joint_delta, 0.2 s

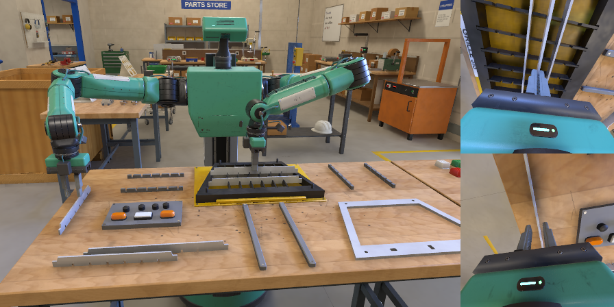R joints 114 66 -124 89 -81 78 19, 589 -509 55, 0 0 -100, 0 100 0, 24. L joints 110 30 -113 121 99 -70 -4, 457 79 67, 0 -1 -100, 100 0 0, 3. Torso joints 585. Base. Camera 1516 -127 509, -93 10 -34, 11 99 1

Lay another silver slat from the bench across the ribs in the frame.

R500499501502500500502500 L500501500501500500499497 B500500500
